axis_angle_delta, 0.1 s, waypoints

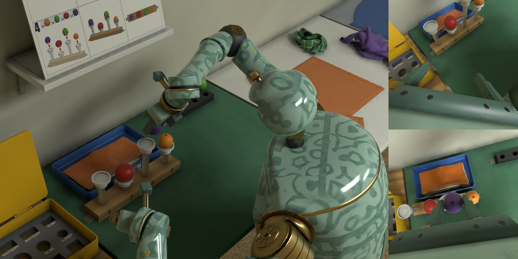R 520 -179 203, 43 -24 -87, -47 -88 1, 45. L 469 122 133, 34 -65 -68, -94 -22 -26, 110. Base. Camera 172 1055 1172, 15 -78 -60, -97 -24 7

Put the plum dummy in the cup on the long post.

right position: 3.1 5.7 0.0; rotation: 0.64 -0.75 0.19 0.7; gripper: 4.1
left position: 0.0 0.1 0.0; rotation: -0.82 0.38 -0.42 0.1; gripper: 11.0
base: 0.0 0.0 0.0
